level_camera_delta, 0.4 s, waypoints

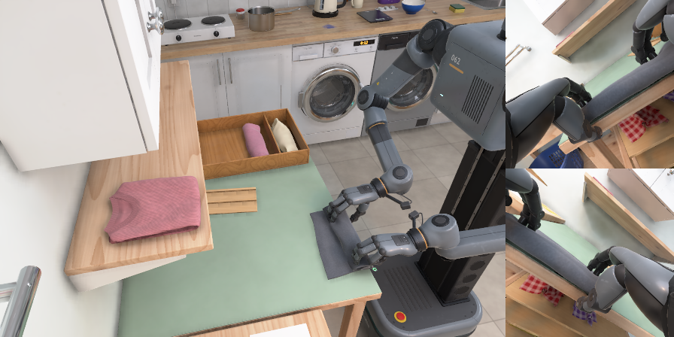R 247 865 769, -47 88 -12, -86 -48 -15, 55, tips 17 11 124, 27 83 125, 6 82 125, -13 40 67. L 283 864 609, -54 84 -7, 82 55 16, 48, tips 17 -16 124, 27 -79 125, 6 -82 124, -13 -41 67. Base. Camera 1699, -3 64 77, 100 5 0

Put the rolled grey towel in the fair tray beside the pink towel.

R506501502498500511488t500506500i500493500m500493500r500500500 L505502501497500511495t500498500i500503500m500504500r500500500 B500500500
